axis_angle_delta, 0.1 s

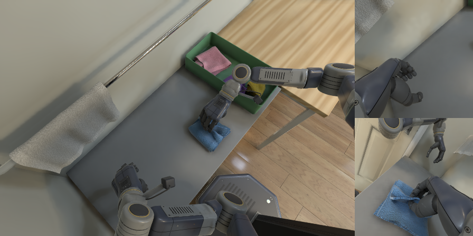R 413 -113 34, -8 37 -93, 2 93 37, 3, tips 17 42 122, 20 60 126, 4 59 125, -13 53 122, -28 55 110. L 462 216 129, -2 -10 -99, -98 18 0, 45, tips 15 -17 124, 21 -77 125, 4 -77 125, -12 -77 122, -28 -80 109. Camera 315 171 775, 28 -28 -92, -74 -67 -3

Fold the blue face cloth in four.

right position: 0.0 -0.5 -0.2; gripper: 0.0; thumb: 0.0 1.0 -0.4; index: 0.0 -1.1 -0.3; middle: 0.1 -0.4 -0.1; ring: 0.0 0.1 0.0; little: 0.0 0.0 0.0
left position: 0.0 0.0 0.0; gripper: 4.5; thumb: 0.0 0.0 0.0; index: 0.0 0.0 0.0; middle: 0.0 -0.1 0.0; ring: 0.0 0.0 0.0; little: 0.0 0.0 0.0
